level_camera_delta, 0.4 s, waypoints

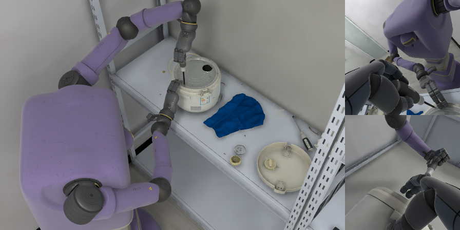R -53 1302 1158, 44 33 83, 15 -94 30, 66, tips 17 2 106, 26 83 107, 7 83 107. L -24 1094 1147, 3 100 5, 32 -6 94, 21, tips 17 -21 105, 26 -58 106, 7 -58 106. Camera 1445, -4 79 62, 100 6 0

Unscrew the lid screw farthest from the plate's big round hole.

R502500505500500500499t500497500i500497500m500497500 L500500500500500500485t504465484i500524488m500513494
